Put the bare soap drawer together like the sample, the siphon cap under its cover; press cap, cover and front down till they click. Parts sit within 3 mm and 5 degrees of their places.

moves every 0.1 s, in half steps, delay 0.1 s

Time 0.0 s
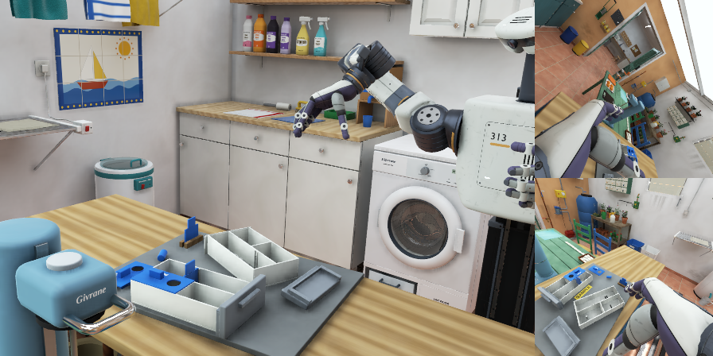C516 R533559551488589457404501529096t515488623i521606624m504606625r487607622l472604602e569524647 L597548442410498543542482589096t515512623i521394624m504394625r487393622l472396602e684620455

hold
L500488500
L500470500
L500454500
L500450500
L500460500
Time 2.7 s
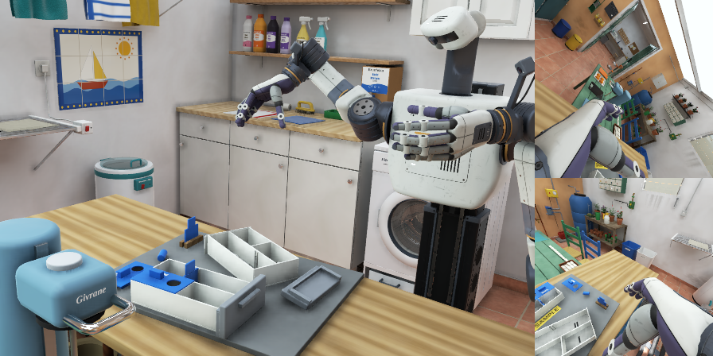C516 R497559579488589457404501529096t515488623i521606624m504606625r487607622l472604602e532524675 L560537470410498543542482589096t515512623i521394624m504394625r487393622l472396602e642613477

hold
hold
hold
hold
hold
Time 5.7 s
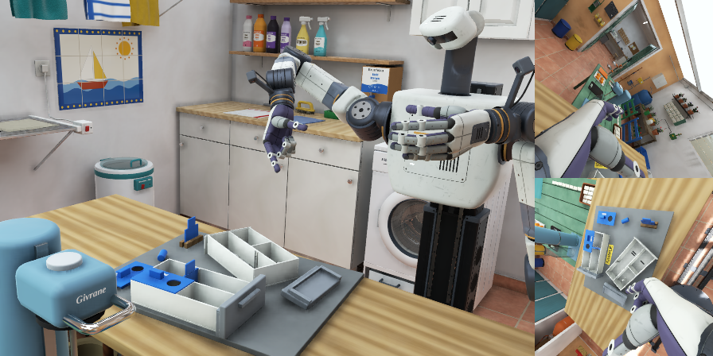C516 R514568544541515410464593499072t515488623i516605624m506543574r490540566l479539559e518528668 L560537470410498543542482589096t515512623i521394624m504394625r487393622l472396602e642613477

R418502457456564421500e473520485
R388512474460572421500e473526487
R358522491461582419500
R334522508457592419500
R314516526449598418500
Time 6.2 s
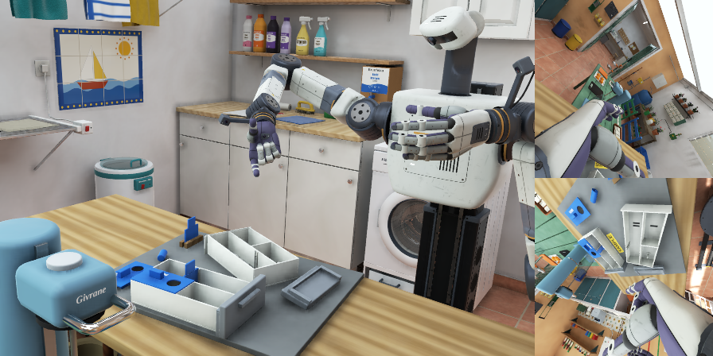C516 R486568536476471407520592467072t515488623i516605624m506543574r490540566l479539559e511536664 L560538470410498543542482589096t515512623i521394624m504394625r487393622l472396602e642613477

R304506541439600415500
R309506552427598414500
R325518559421596413500
R351538558419592415500
R378556551419588417500
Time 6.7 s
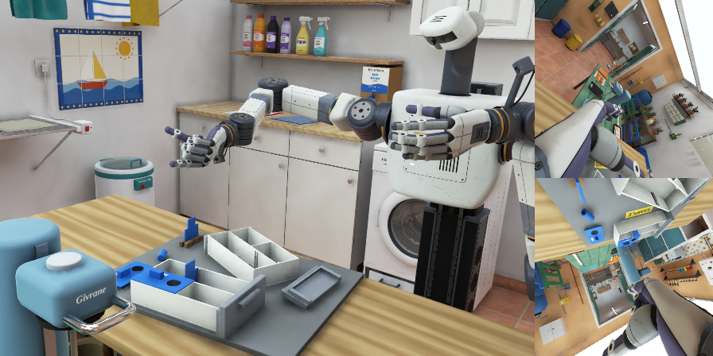C516 R438572550404486477517535408072t515488623i516605624m506543574r490540566l479539559e503556659 L560537470410498543542482589096t515512623i521394624m504394625r487393622l472396602e642613477

R405568538420586421500e461578437
R433570521422582425500e462568425
R460562500425578433500e463560414
R482554480428576438500e466550408
R500542464434572445500e468534402
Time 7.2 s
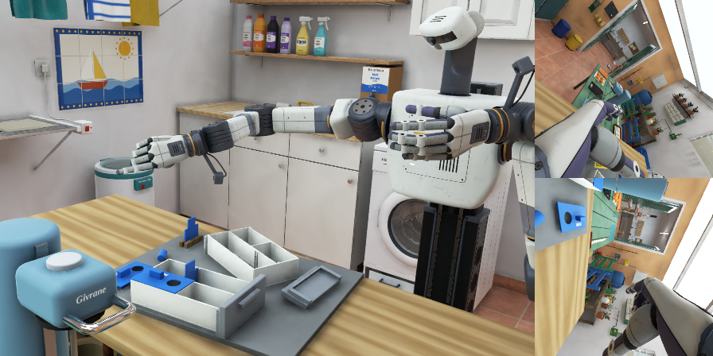C516 R420592559421553531453480414072t515488623i516605624m506543574r490540566l479539559e494573641 L560537470410498543542482589096t515512623i521394624m504394625r487393622l472396602e642613477

R514528449441568449500e472520402
R526518445451562454500e477512401
R535506441458556459500e482502407
R540498444465552466500e487494416
R542492448473546471500e490488422
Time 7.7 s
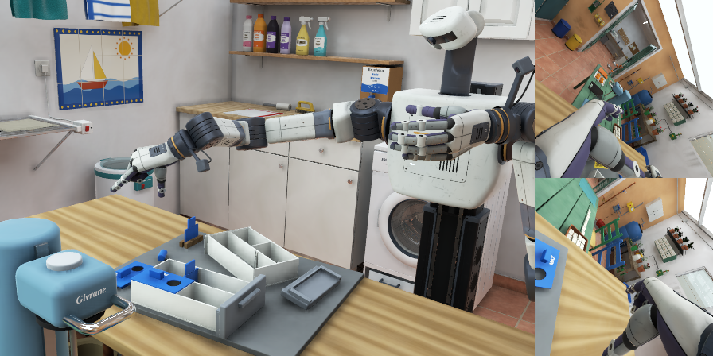C516 R427599546469591528409481463072t515488623i516605624m506543574r490540566l479539559e489575618 L560538470410498543542482589096t515512623i521394624m504394625r487393622l472396602e642613477

R543488452481542474500e494486427
R541484458484536478500e497486437
R536482464488530483500e498484445
R529484471491524487500e500486460
R522486478495518491500e501488470
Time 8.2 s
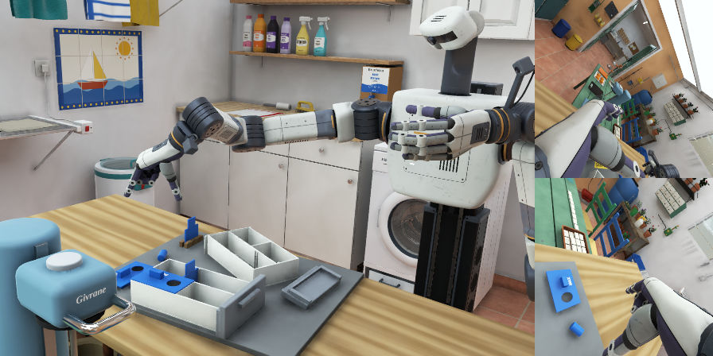C516 R438596535496598519400496497072t515488623i516605624m506543574r490540566l479539559e488572603 L560538470410498543542482589096t515512623i521394624m504394625r487393622l472396602e642613477

R516490486497512494500
R511494493
R504498498500502498500
hold
hold
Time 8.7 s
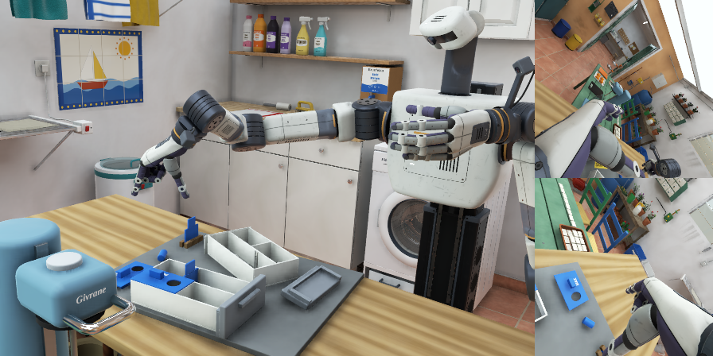C516 R441594533501599517400500504072t515488623i516605624m506543574r490540566l479539559e488570600 L560538470410498543542482589096t515512623i521394624m504394625r487393622l472396602e642613477

R498534498t500508501i499493501
R498568496t500512501i499489501
R498602496t500512501i500488501
R498610498t500513500i500487500
R500600502t500513500i500487500e507534513
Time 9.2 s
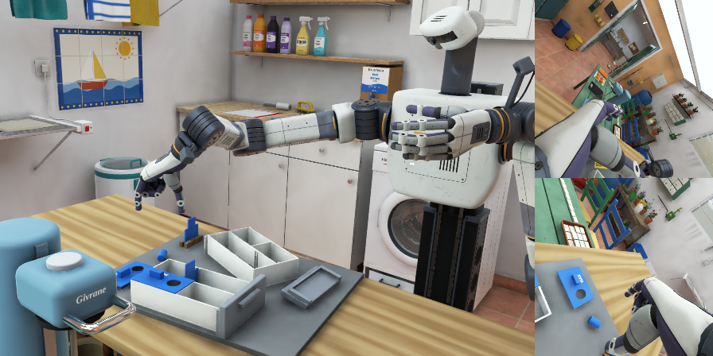C516 R441609532501598517400500504054t515500624i515593625m506543574r490540566l479539559e489578601 L560538470410498543542482589096t515512623i521394624m504394625r487393622l472396602e642613477

R502576504t500513500i500487500
R502542504t500513500i500487500
Rt500511500i500488500
Rt500509500i500490500
Rt500507500i500495500
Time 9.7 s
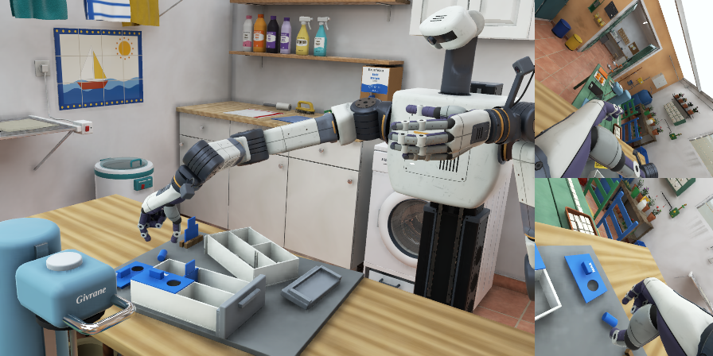C516 R441622533501598517400500504025t515518624i515573625m506543574r490540566l479539559e490581603 L560538470410498543542482589096t515512623i521394624m504394625r487393622l472396602e642613477

Rt500502500i500497500
Rt500503500
Rt500504499i500494499m500500499r500500499
Rt501514496i502484496m500500497r500500497l500501498 Lm500501500
Rt502523493i503476492l501500497 Li498500500m500515500r500508501l500501501
Rt502523493i503479493m500500497r500500497l501500497 Li496500500m500547485r500538496l502520507
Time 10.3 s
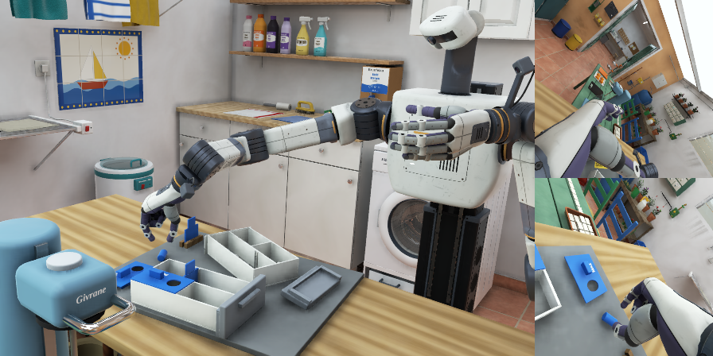C516 R441622532501598517400500504006t516531622i516560623m506543572r490540565l479539558e490581603 L560538470410498543542482589096t515512623i521394624m504394625r487393622l472396602e642613477

Ri502489496m500500497r500500497l501500497 Li495500500m501556465r502563471l505552499
Ri501494498m500500497r500500497 Li496500500m502544453r502555450l507563472
Rt501509496i501494497m500500497r500500497l500500498 Lm502519463r502529451l505544452
Rt501508496i501494497m500500497r500500497l500500498 Lr501506471l502515459
Rm500500497l500500498 Ll500500480
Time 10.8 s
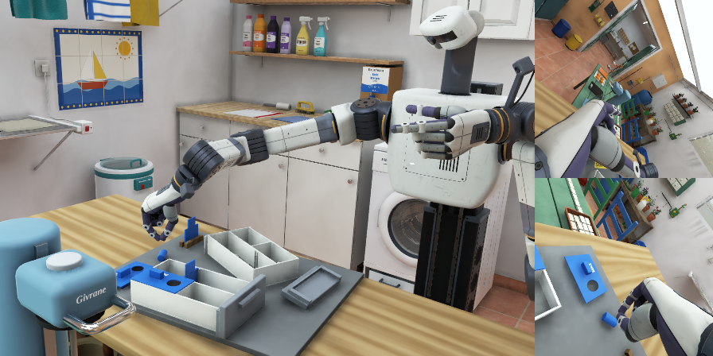C516 R441622533501598517400500504000t516542620i517552621m506544568r490540560l479539554e490581603 L560538470410498543542482589072t515512623i516395624m506456578r489460572l479463571e642613477

Rt501507496i501494497m500500497r500501497l500501498 Lm500500498r501499497
Rt499481505i498519505m500500506r500500505l500500504 Lm500500499r500500498l501500498
Rm500501505r500500505
Rt499482504m500500506r500500505
Rt500493501i499507501m500499503r500500502
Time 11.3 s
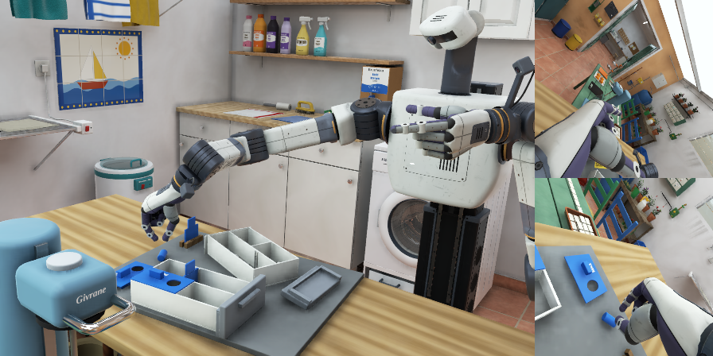C516 R441622533501598517400500504014t515527624i516568625m506544571r490539563l479539557e490581603 L560538470410498543542482589072t515512623i515395624m506456574r490460566l479461560e642613477

Rt500498500m500499503r500500502l500500502
R499498508494500499500m500500502 L491510509494502501500
R500492522482498500500t500501500 L473528523482508502500
R500488536468498501500r500501501l501500501 L458544536468512503500
R501488542460498502500 L449552545453516503500
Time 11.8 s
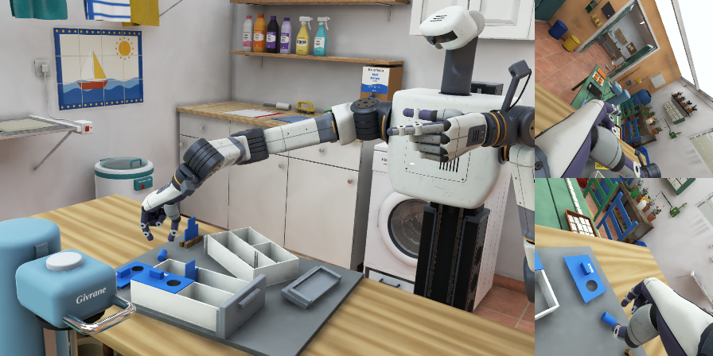C516 R441621535500600510400500503019t515523624i515571626m506543574r490540565l478539559e490581612 L557541473411501546545489588072t515512623i515395624m506456574r490460566l479461560e643616480

R502494540454498501500 L447552545447520504500t500489501i500517501
R502502536454498501500 L451550541445522506500t500488501
R503512526458498499500 L456548535447520506500t500487501i500515501
R502522514464498500500 L458544536447520506500t500488500i500513500
R502522502476498499500 L458540534445520504500t500487500i500513500
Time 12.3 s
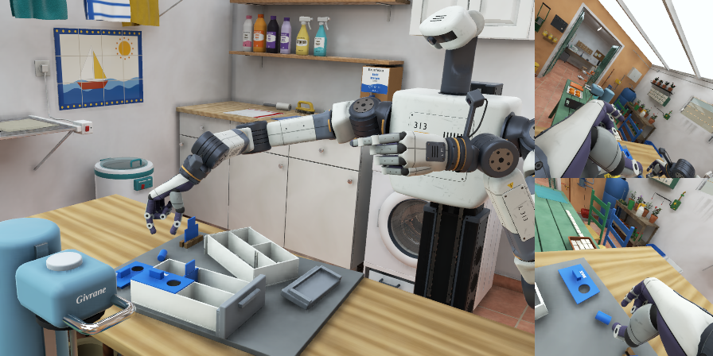C516 R441621542500596473400500502018t515524624i515572626m506543574r490540566l479539559e493579635 L545554484419520555559529576050t515499624i515412625m506456574r490460566l479461560e647620482

R500514500 L460540534445520504500t500487500i500512500
R500504498496500500500 L460538532445520504500t500488500i500511500
L462540532445520504500t500489500i500505500
R500500500 L462536534445520506500t500491500i500505500
L462538538445520506500t500497500i500507499
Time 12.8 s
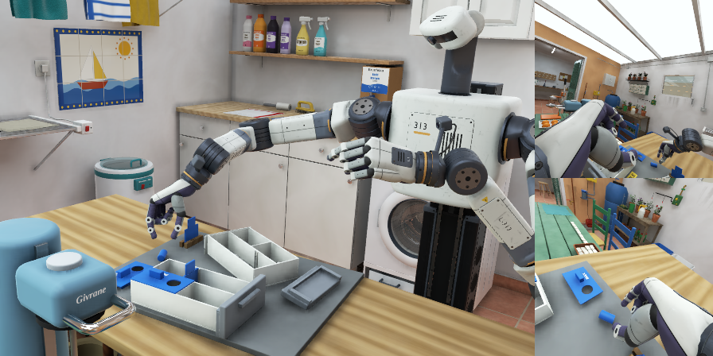C516 R441623541500594465400500501018t515524624i515572626m506543574r490540566l479539559e494578637 L536564491427542554567557547025t515483624i515428625m506456574r490460566l479461560e648616478

L460538538445522504500t502478494i503527492m500500498r500499498l500499498
L460542538445522504500t500494499i500506499m500500499r500499500l500500499
L457542540445520504500t502476493i503518493m500500498r500499498l500500498
L457544542445520506500t499509503i498484504m500500501r500500501l500500501
L453548545445520506500
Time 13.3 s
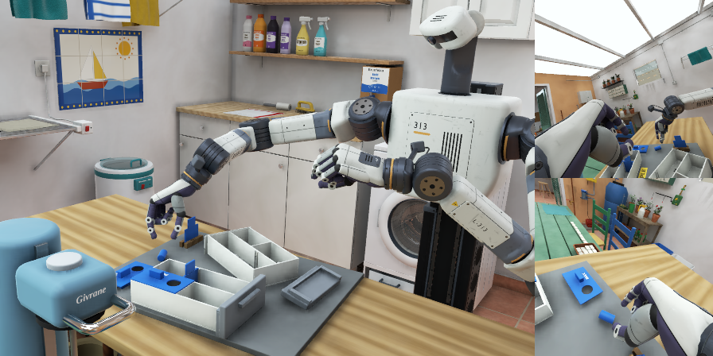C516 R441623541500594465400500501018t515524624i515572626m506543574r490540566l479539559e494579637 L526576501434564540569572499000t516462621i518447621m506456573r490459565l478461558e640609475

L448554549445520504500
L450554549451518505500m500500501
L455548543459516504500t500502500
L468538531474510503500
L484518514488504501500
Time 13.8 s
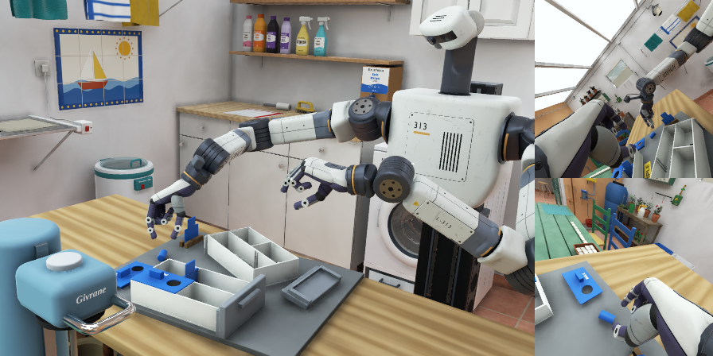C516 R441623542500594465400500501018t515524624i515572626m506543574r490540566l479539559e494579637 L514589512436574522563566459016t515475625i515431625m506456574r490459566l478461559e630606476

hold
hold
hold
R499516494
R497532488502500500500
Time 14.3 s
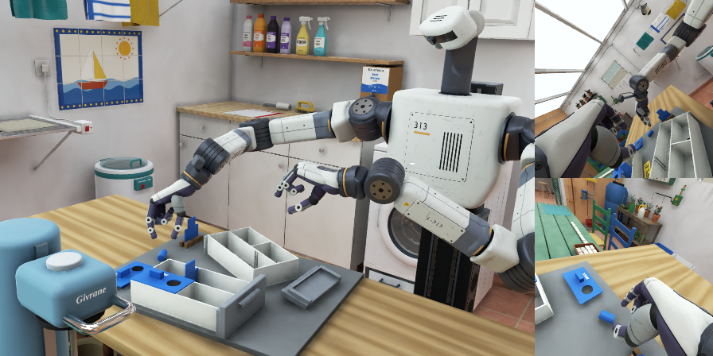C516 R441623541500594465400500501018t515524624i515572626m506543574r490540566l479539559e494579637 L513590513436575520563565457017t515476624i515431625m506456574r490459566l478461559e629606477

R500544484
R500540484t500504500i500496500
R501532488
R499524492i500496500e499506492
R498514496t500503500i500496500
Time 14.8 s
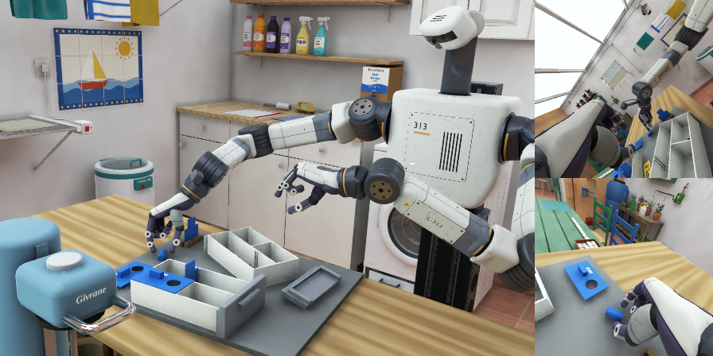C516 R441632538500594466400500501015t515526624i515569626m506543574r490540566l479539559e494583633 L513590513437575520563565457017t515476624i515431625m506456574r490459566l478461559e630606477

Rt500503500i500496500
Rt500503500i500496500
Rt499503500i500495500
Rt499503500i500495500
Rt500503500i501495500
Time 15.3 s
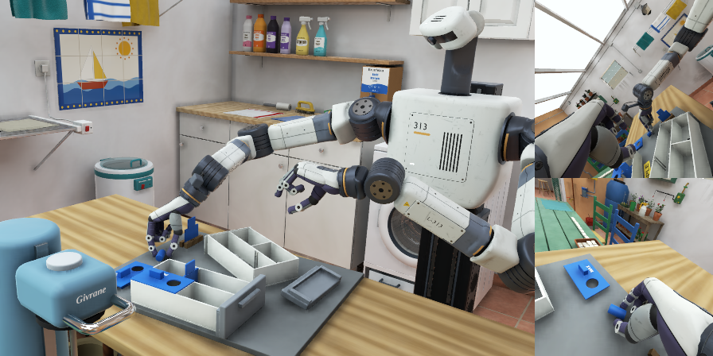C516 R441633538500594466400500501007t515531624i515564626m506543574r490540566l479539559e494583633 L513590513436574520563565457017t515476624i515431625m506456574r490459566l478461559e629606477

Rt500503500i501494500
Rt500499500i500498499
Rt501504499i501493498m500500499
Rt501509497i501489496m500500497r500500497l500500498
Rt502514496i502487495
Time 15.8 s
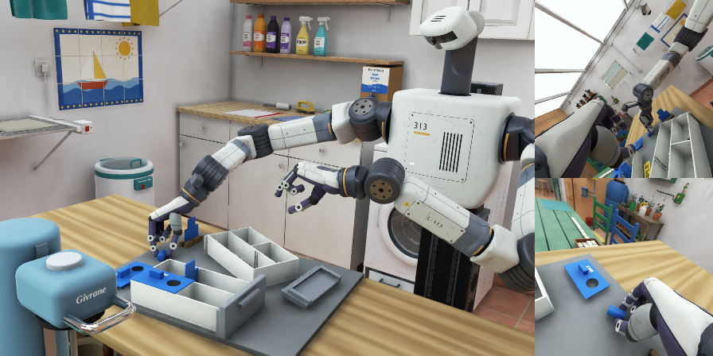C516 R441633538500594466400500501005t515531624i516561626m506543574r490540566l479539559e494583633 L513590513436574520563565457017t515476624i515431625m506456574r490459566l478461559e629606477

Rm500500497l501500497
Rt501509497i502491497m500500497r500500497l501500497
Rt501507498i501492498m500500497
Rt501505499i501494499m500500497r500500497l500500498
Rm500500497r500501497l500500498
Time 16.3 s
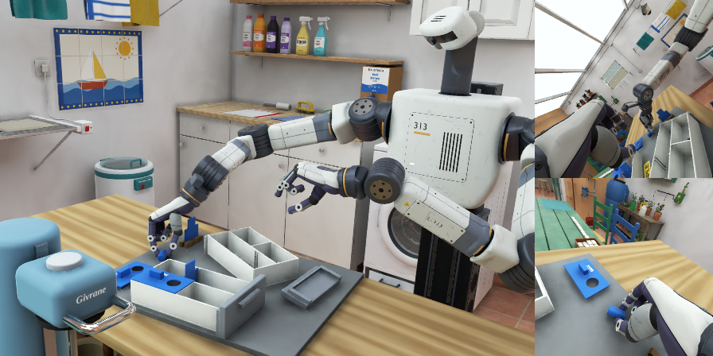C516 R441633538500594466400500501004t515532624i516559626m507544569r491540561l479539555e494583633 L513590513436574520563565457017t515476624i515431625m506456574r490459566l478461559e629606477

R500492500t501506499m500500497l500501498 L498500502
R500478500t500507498r499501499l500501499 L496502502
R510456497492494499500 L496504502
R531438491482486496500 L496506502
R556434488471480493500 L496506504
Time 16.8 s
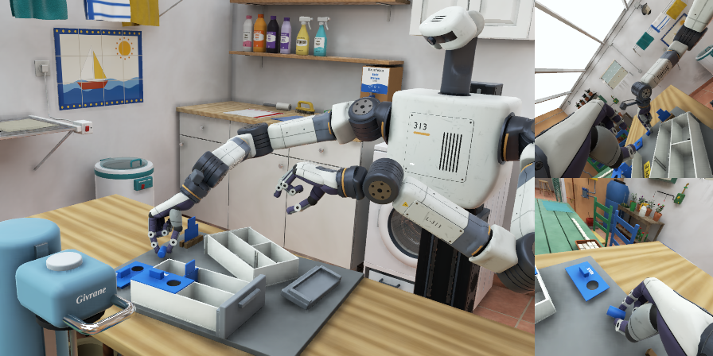C516 R442630537500594465400501500004t515532624i516560626m507544566r490541559l479540553e494582634 L512590513437575520563565457017t515476624i515431625m506456574r490459566l478461559e629606477

R574446482463474490500 L494506503
R585462479457468487500t501507498i501492497r500501499 L494508503
R585474477455466487500t501509498i501491497m500501499l500501499 L494508501
R583482477455466487500t502510497i501490496m500501498r500501498 L494508501
R581484477455466487500t502512497i502489497r500501498l500501498 L494506501
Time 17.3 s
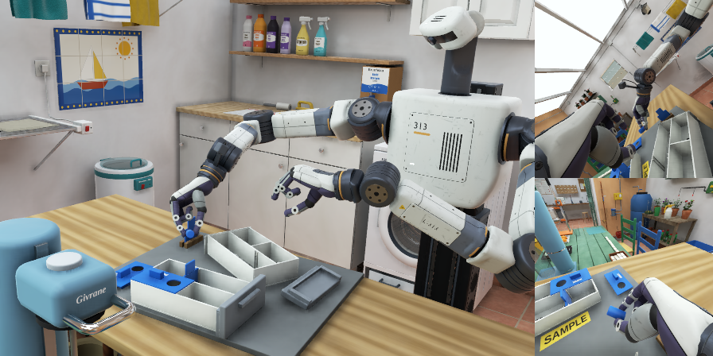C516 R462616531521576438404505474004t515532624i516559626m507544565r490542558l478541553e498572649 L511592514436574520563565457017t515476624i515431625m506456574r490459566l478461559e628606478

R581484477455468487500t502513496i502488496m500500498 L494506501
R579486478457468487500 L494506501
R573488480463472488500i502487495r500501499 L496506502
R552490484473480491500 L496504502
R538494486483488494500t501512497 L498504500
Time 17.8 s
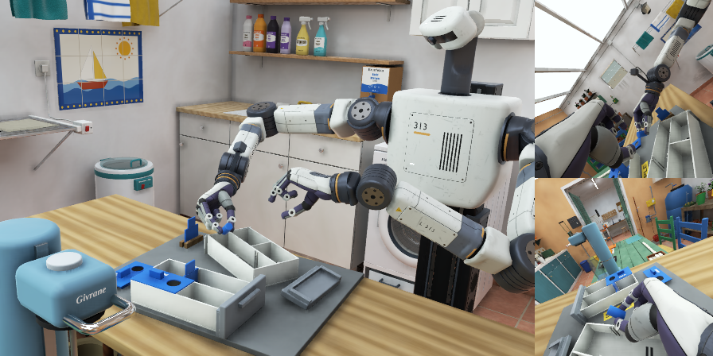C516 R482612525545548425414501449004t515533624i516559626m507545563r490543556l478542551e499569652 L509594514437574521563565457017t515476624i515431625m506456574r490459566l478461559e627607479

R529496489488490497500t501507498i501492498 L498502500
R529496489490490497500t501505499i500494499e502520498
R529494491488490497500m500500501r500499501l500500501 L498502500
R531494491486490496500m500500502r500499502
R533494492486490496500l501499502 L498502502
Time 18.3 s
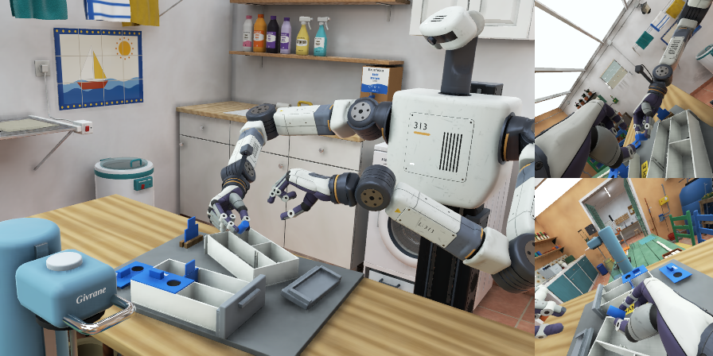C516 R489610523552539424418498443005t515532624i516560626m507545563r490543557l478542552e500576652 L509594514437574520563565457017t515476624i515431625m506456574r490459566l478461559e627607479

R540492486486490496500 L498502502
R542492486488492497500 L496504502
R527494491492496497500 L496506502
hold
R502500498
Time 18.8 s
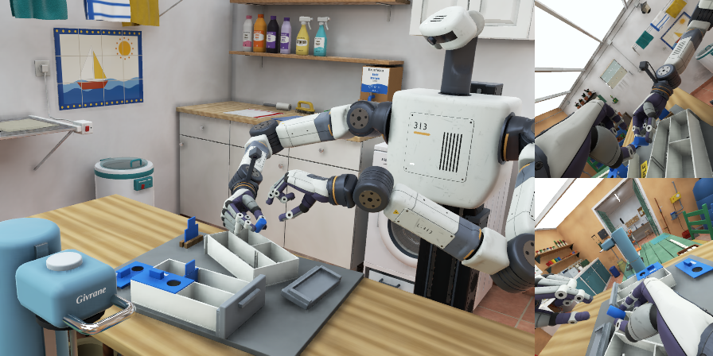C516 R497608520557531424422494438005t515532624i515560626m507545565r490542558l479541553e503585652 L508595514437575520563565457017t515476624i515431625m506456574r490459566l478461559e627607479

hold
R500500500
hold
hold
L488512503498504496500
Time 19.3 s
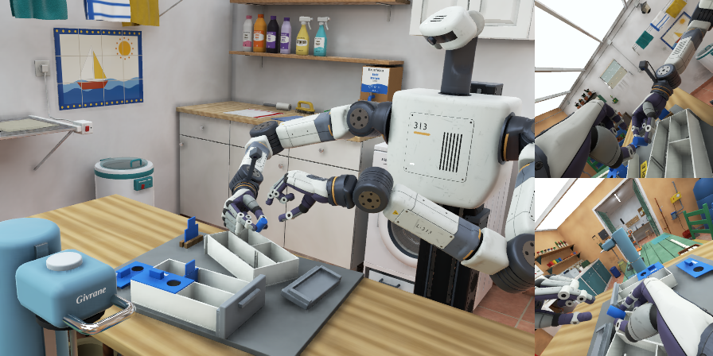C516 R497608520558531424422494438005t515532624i515560626m507545565r490542558l479541553e503585652 L508595514437575520563565457017t515476624i515431625m506456574r490459566l478461559e627607479

L475524503495506493500
L471530507495504493500
L473530507496502496500t500494500i500504500
L479526508
L485520504i500504500
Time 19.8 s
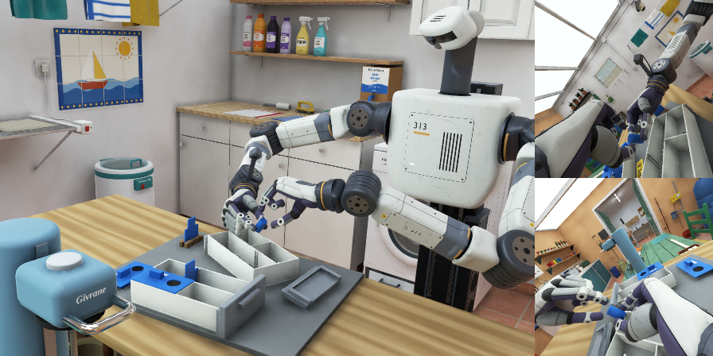C516 R497608520558530424422494438005t515532624i515560626m507545565r490542558l479541553e503585652 L503601516440578520564561453014t515473624i515432625m506456574r490459566l478461559e621606482

L494512503t500495500i500505500
Lt500496500
Lt500496500i500505500
Lt500501500i501505500
Lt500496499i500504499m500500499
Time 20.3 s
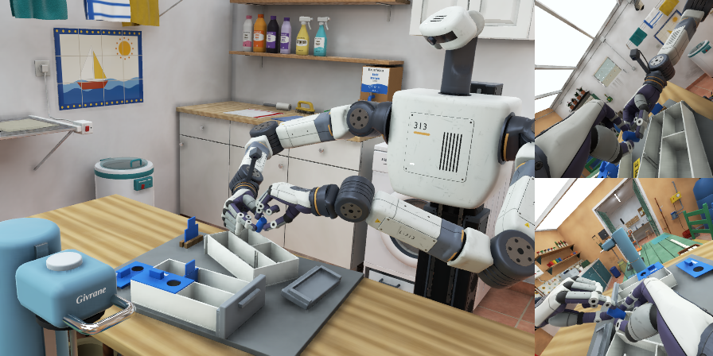C516 R497608520558531424422494438005t515532624i515560626m507545565r490542558l479541553e503585652 L502603516440578520564561453006t515468625i515437626m506456574r490459566l478461559e621607483

Lt501490497i501508497m500500497r500500498l501500498
Rt500507498m500500501 Lt501485495i501511496r500500497
Rt500503499i501497499 Li502511496m500500497l501499497
Rt499500500i499500500m500500499 Li502512496m500500497r500500497
Rt500497500i500502500m500500499 Lm500500497r500500497l501500498
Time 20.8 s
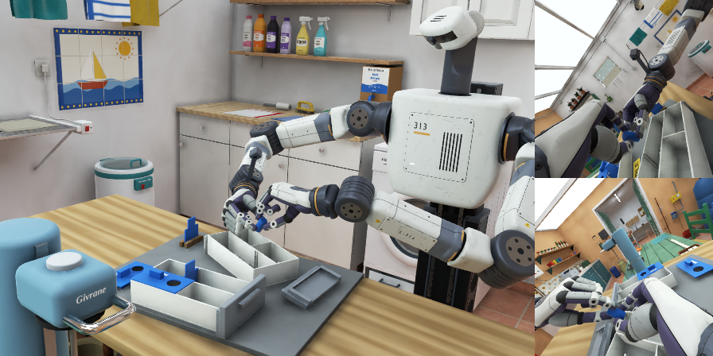C516 R497608520558530424422494438005t515532624i516560626m507544566r490542558l479541553e503585652 L502603516440578520564561453004t515466624i515439625m506456571r490459563l479460557e621607483

R498500502t500496500i499504500 Lm500500497l500500498
Rt500489500i499512499m500500502r500500502l500500502 Lm500500497r500500497l500500498
R500500500t500492500i500510499m500499505r500499505l500500503
Rt500496500i500507499m499500504 Lm500500497r500499497l500499498
Ri500501500m499501504r500499504l500500503
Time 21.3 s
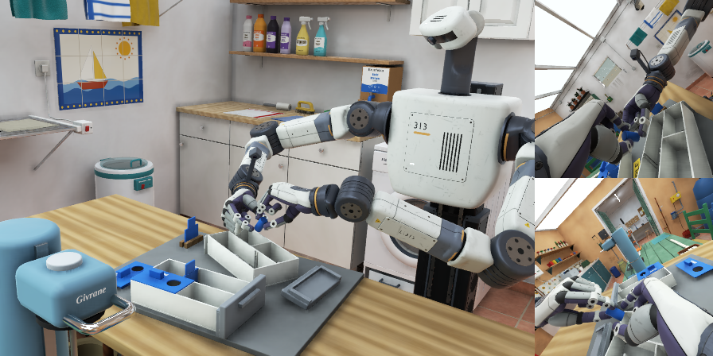C516 R497608521558531424422494438020t515522624i515571625m507544568r490541561l479541555e503585652 L502603516440578520564561453003t515466624i516439625m507456567r490460559l479460554e621607483

R495498506m500500505r500499503 Lt501488497m500500497r500499498l500499498
R488494517m500500502r500500502
R479488530m500500502r500500502l500499501 L504504500494504495500m500499498r500499498l500499498
R472484539m500500502r500500501 L513512505485510490500
R467482543m500500502 L523518509474516483500
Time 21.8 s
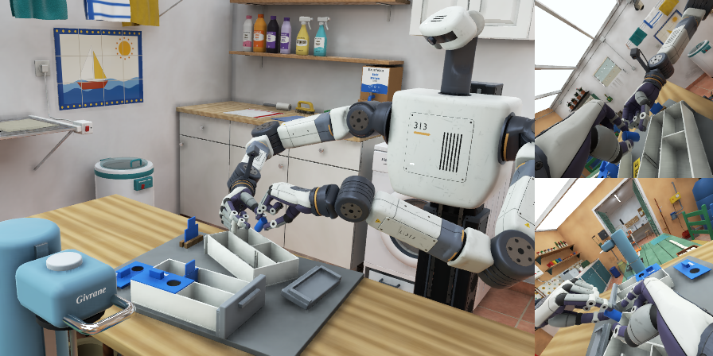C516 R494606524558531424422494438019t515523624i515571626m506544572r490541565l478540558e506585656 L502604516442579519564559451004t515466624i516439625m507455563r490458556l478458551e621605482

R467484541l500500501 L527520511464520478500
R476488532m500500501e512496517 L525520511461522474500
R486494517l501500501 L521522510459522473500
L517528510459524473500
L513534507459524473500
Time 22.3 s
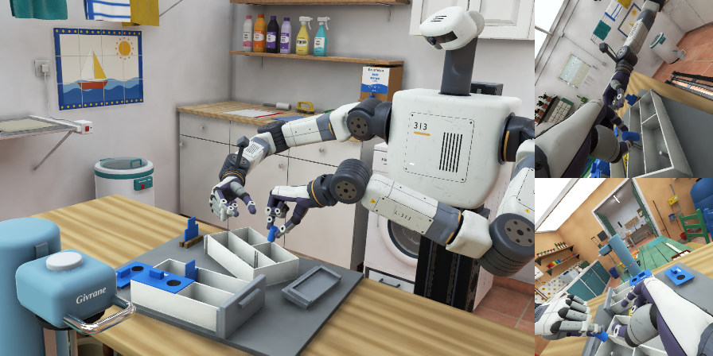C516 R489603532558531424422494438019t515523624i515571626m506544574r490541566l479540559e509584660 L509610518461592501562527426004t515466624i516439625m507455563r490458556l478458551e615593478

L509536507464520476500
L504536504474514483500
L502528502485508490500
hold
L500504500
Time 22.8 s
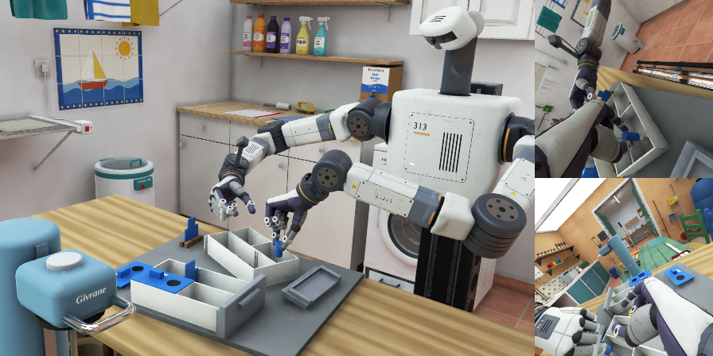C516 R489603532558530424422494438019t515523624i515571626m506544574r490541566l479540559e509585660 L511618519474595483554500416004t515466624i516439625m507455563r490458556l478458551e609588480

hold
hold
hold
L500500500502500498500
L502500498504500498500
L502504498
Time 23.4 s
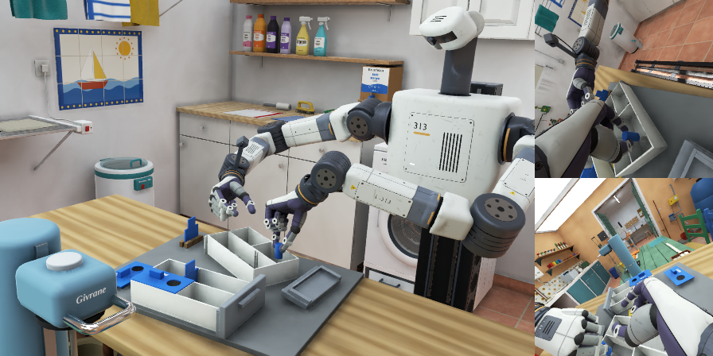C516 R489603532558530424422494438019t515523624i515571626m506544574r490541566l479540559e509585660 L511618519474595484554500416004t515466624i516439625m507455563r490458556l478458551e609588480

L500510498
L500512500
L500512500
L500512500
L500512500
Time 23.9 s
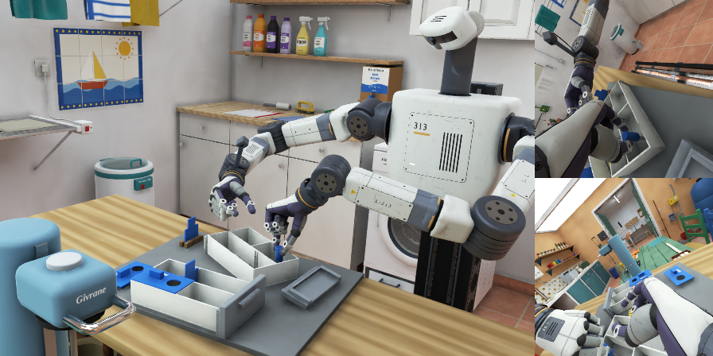C516 R489603532558530424422494438019t515523624i515571626m506544574r490541566l479540559e509585660 L511620518474596485553501416004t515466624i516439625m507455563r490458556l478458551e610590480

L500512500
L500512500
L500514500
L500514500
L500514500
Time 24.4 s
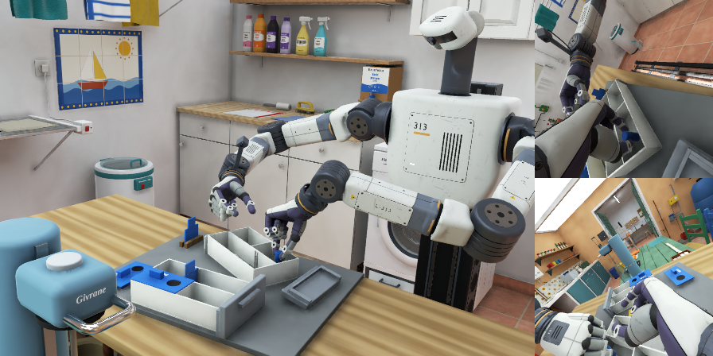C516 R489603532558531424422494438019t515523624i515571626m506544574r490541566l479540559e509585660 L511624518475595485554501416004t515466624i516439625m507455563r490458556l478458551e610592481

L500510500
hold
hold
hold
Lt501493498i501507498
Lt500499500i500501500
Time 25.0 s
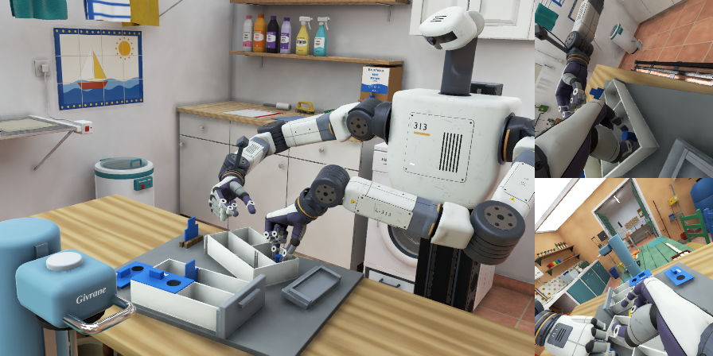C516 R489603532558531424422494438019t515523624i515571626m506544574r490541566l479540559e509585660 L511625518475596485554501416004t515466624i516439625m507455563r490458556l478458551e610592481

Lt500502500i500498500
Lt500504500i500496500
hold
hold
Lt500502500i499500500m500500503r500502503l500501501
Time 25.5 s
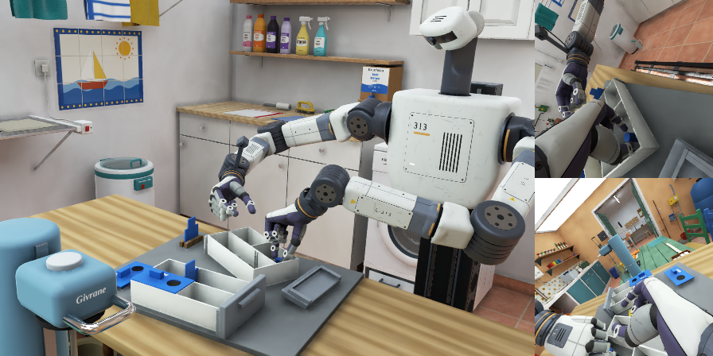C516 R489603532558531424422494438019t515523624i515571626m506544574r490541566l479540559e509585660 L511625518474595485554501416011t515471624i516435625m507455563r490458556l478458551e610592481

Lm500502507r500502506l501502505
L500494500502496498500m500501507r500501505l500502504
L498482500505488494500m500500503r500500503l501502506
L498476500507480489500t500495500i501505500m499500506r500500505l500501505
L496480500510470485500r500500505
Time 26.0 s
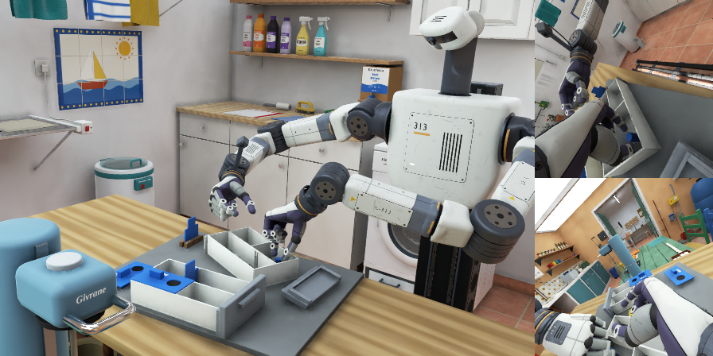C516 R489603532558531424422494438019t515523624i515571626m506544574r490541566l479540559e509585660 L511622518479597486559501420010t515471624i515436625m507456570r490460562l479461557e609591481

L496492500510470485500t500495500i501505500
L498496500507482491500t500495500i500505500m500500501
Lt500496500i500505500
Lt500495500i500505500
L500500500t500495500i501506500
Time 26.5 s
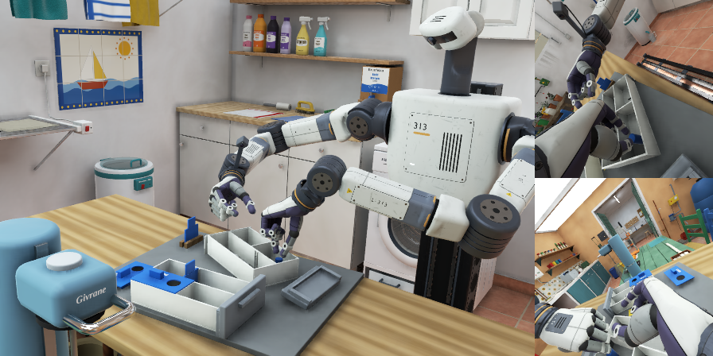C516 R489603532558530424422494438019t515523624i515571626m506544574r490541566l479540559e509585660 L511621518488599489570500428000t515464625i516443626m506457574r490460566l478461559e608589481

Lt500495500i501505500
L500504500t500495500i501505500
L500508500t500496499i500505499l501500500
L500512500t501491497i502510497m500500498r500500498l501500499
L500514500t501494498i501506498m500500497r500500497l501500497
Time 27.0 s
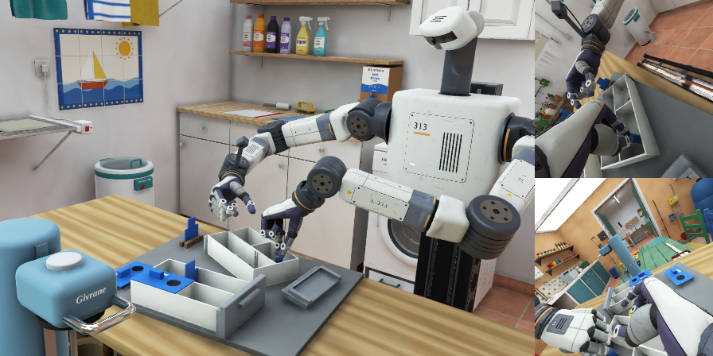C516 R489603532558531424422494438019t515523624i515571626m506544574r490541566l479540559e509585660 L511622518487599488570501428000t515459625i517448626m506457574r490460566l479461559e608590481

L500514500m500500497
L500516500t500495499m500500497r500500497
R500500500 L500520498t501490497i501509497m500500497l500499498
L500526498t501489496i501510496m500500497r500500497
L500534496t502487496i502511496m500500497l500499498
